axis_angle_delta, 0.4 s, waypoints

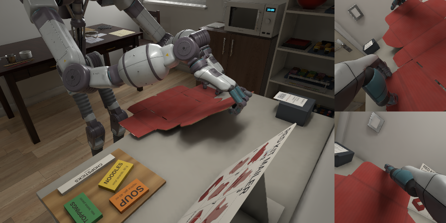R 938 -29 122, 24 -2 -97, 97 -5 24, 0, tips 84 118 98, 33 91 125, 7 93 132. L 706 259 23, 0 -1 -100, -100 8 0, 61, tips 22 -17 153, 30 -98 155, 6 -99 154. Base. Camera 1247 -659 565, -57 61 -54, 74 67 -2

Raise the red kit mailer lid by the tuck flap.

right position: -6.5 0.8 6.3; rotation: 0.00 -0.96 0.30 10.4; gripper: 0.0; thumb: 0.0 0.0 0.0; index: -0.1 -0.1 -0.1; middle: 0.0 0.0 0.0
left position: -0.1 0.0 -1.1; rotation: 0.25 0.97 0.00 1.3; gripper: 6.3; thumb: 0.1 0.0 0.0; index: 0.0 -0.5 0.0; middle: 0.0 -0.2 0.1
base: 0.0 0.0 0.0
